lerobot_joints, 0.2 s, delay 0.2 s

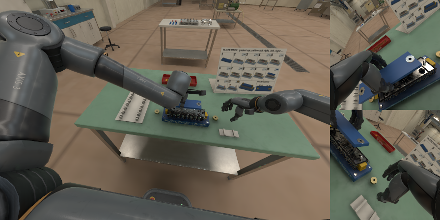R joints 45 95 -57 108 -87 35 -173, 536 -268 92, 0 8 -100, 94 33 3, 50, tips 17 14 124, 27 80 125, 6 80 125, -16 81 121. L joints 106 48 -108 119 55 -58 109, 558 -21 123, 1 -7 -100, -100 2 -1, 51, tips 16 -11 124, 26 -79 125, 6 -79 125, -15 -79 121. Torso joints 640. Base. Camera 129 11 542, 65 9 -75, 14 -99 0
{"right_j1.pos": 45.0, "right_j2.pos": 94.9, "right_j3.pos": -57.1, "right_j4.pos": 107.9, "right_j5.pos": -86.7, "right_j6.pos": 35.2, "right_j7.pos": -172.6, "right_grip.pos": 52, "right_thumb_x.pos": 16.9, "right_thumb_y.pos": 13.8, "right_thumb_z.pos": 123.5, "right_index_x.pos": 26.6, "right_index_y.pos": 79.9, "right_index_z.pos": 124.5, "right_middle_x.pos": 5.6, "right_middle_y.pos": 80.3, "right_middle_z.pos": 124.6, "right_ring_x.pos": -15.6, "right_ring_y.pos": 80.6, "right_ring_z.pos": 120.8, "left_j1.pos": 106.1, "left_j2.pos": 48.1, "left_j3.pos": -108.2, "left_j4.pos": 118.7, "left_j5.pos": 54.8, "left_j6.pos": -58.0, "left_j7.pos": 108.7, "left_grip.pos": 53, "left_thumb_x.pos": 16.2, "left_thumb_y.pos": -11.2, "left_thumb_z.pos": 123.8, "left_index_x.pos": 26.5, "left_index_y.pos": -78.8, "left_index_z.pos": 124.6, "left_middle_x.pos": 5.6, "left_middle_y.pos": -79.0, "left_middle_z.pos": 124.7, "left_ring_x.pos": -15.5, "left_ring_y.pos": -79.0, "left_ring_z.pos": 121.1, "t1.pos": 639.8, "forward.pos": 0.0, "left.pos": 0.0, "turn_left.pos": 0.0}

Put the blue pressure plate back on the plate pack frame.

{"right_j1.pos": 45.0, "right_j2.pos": 95.2, "right_j3.pos": -57.0, "right_j4.pos": 108.3, "right_j5.pos": -86.8, "right_j6.pos": 35.1, "right_j7.pos": -172.4, "right_grip.pos": 52, "right_thumb_x.pos": 16.8, "right_thumb_y.pos": 14.2, "right_thumb_z.pos": 123.7, "right_index_x.pos": 26.6, "right_index_y.pos": 80.8, "right_index_z.pos": 124.7, "right_middle_x.pos": 5.6, "right_middle_y.pos": 80.5, "right_middle_z.pos": 124.6, "right_ring_x.pos": -15.9, "right_ring_y.pos": 80.3, "right_ring_z.pos": 120.8, "left_j1.pos": 106.4, "left_j2.pos": 42.1, "left_j3.pos": -107.2, "left_j4.pos": 116.5, "left_j5.pos": 55.4, "left_j6.pos": -60.0, "left_j7.pos": 112.0, "left_grip.pos": 38, "left_thumb_x.pos": 21.6, "left_thumb_y.pos": -61.1, "left_thumb_z.pos": 106.7, "left_index_x.pos": 24.5, "left_index_y.pos": -50.2, "left_index_z.pos": 117.4, "left_middle_x.pos": 5.6, "left_middle_y.pos": -61.4, "left_middle_z.pos": 119.7, "left_ring_x.pos": -15.4, "left_ring_y.pos": -71.5, "left_ring_z.pos": 120.0, "t1.pos": 639.9, "forward.pos": 0.1, "left.pos": 0.0, "turn_left.pos": 0.0}
